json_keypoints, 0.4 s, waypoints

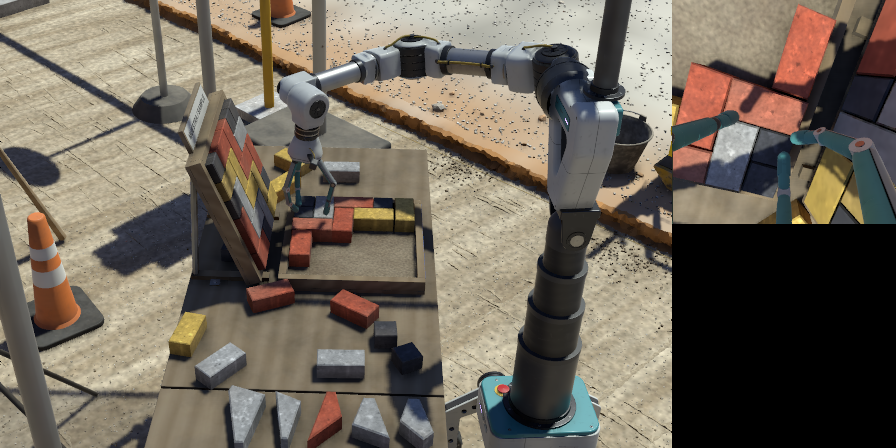R 638 -191 940, 9 2 -100, 95 -29 8, 51, tips 0 -65 200, 13 8 199, -14 8 199. Base. Camera 647 1798 2288, -4 -82 -58, -100 5 0
{"arm": {"points": [627.9, -193.5, 1059.9, 604.2, -181.1, 937.6, 672.3, -201.7, 943.1], "thumb": [0.0, -65.2, 199.6], "index": [13.2, 7.9, 199.3], "middle": [-13.5, 7.9, 199.0]}, "base": [0.0, 0.0, 0.000]}

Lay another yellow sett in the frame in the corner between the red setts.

{"arm": {"points": [666.4, -374.4, 1055.7, 647.4, -344.5, 935.7, 704.4, -387.1, 937.2], "thumb": [0.0, -64.9, 199.6], "index": [13.3, 8.1, 199.2], "middle": [-13.4, 7.9, 199.0]}, "base": [0.0, 0.1, 0.000]}
